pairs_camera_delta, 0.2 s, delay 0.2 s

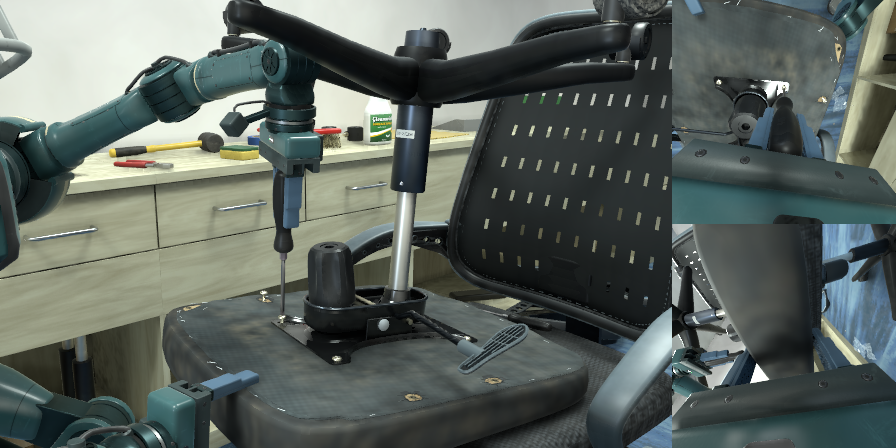R -106 219 753, 61 -9 79, -7 98 17, 73. L -69 -13 903, -6 94 33, -42 -33 85, 30. Camera 988, -1 -98 -22

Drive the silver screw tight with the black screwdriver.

R: position x=+0 y=-1 z=+0 rotation rx=+0.1 ry=-0.2 rz=-0.2 grip=-10 | L: position x=+1 y=+2 z=-1 rotation rx=-2.8 ry=+50.3 rz=+17.5 grip=-29
